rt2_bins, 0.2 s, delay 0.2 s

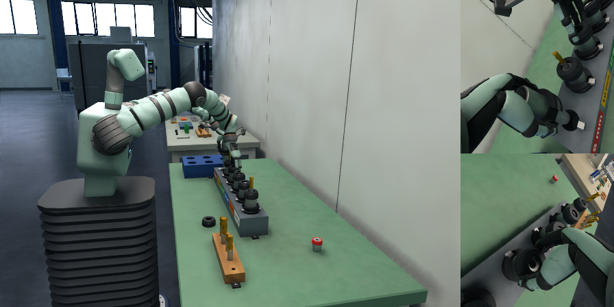R 529 11 143, -3 25 -97, 13 -96 -25, 46, tips 12 9 104, 20 67 105, 6 67 105. L 527 203 172, 0 0 -100, -85 53 0, 55, tips 13 -6 105, 20 -74 105, 5 -74 105. Camera 239 -1313 576, 19 95 -26, 98 -20 1

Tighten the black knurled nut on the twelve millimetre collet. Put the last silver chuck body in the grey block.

0 128 128 128 128 128 186 94 128 126 128 128 130 128 128 129 128 128 128 115 127 128 129 127 128 128 128 128 128 128 128 128 128
